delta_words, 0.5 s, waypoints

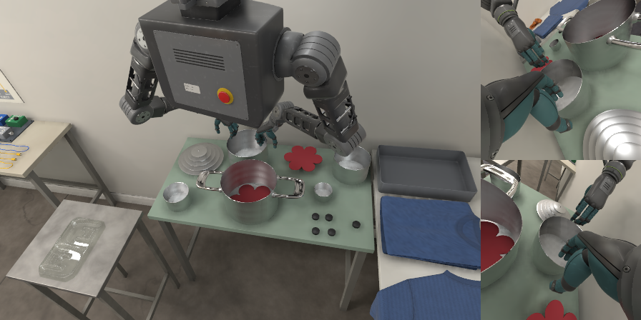R 17 999 1073, 12 99 -7, -84 14 52, 57, tips 15 11 124, 21 83 126, 4 83 125, -12 83 122. L -186 999 1176, -11 99 5, -90 -13 43, 56, tips 15 -11 125, 21 -83 126, 4 -83 125, -13 -84 122. Base. Camera 1171, -8 71 70, 99 11 0

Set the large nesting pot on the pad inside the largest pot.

R right 5 down 47 near 10 tipaway 0 close 1t500500500i500500500m500499500r500500500 L left 12 down 50 away 9 tipaway 0 close 1t500500500i500500500m500500500r500500500 B500500500
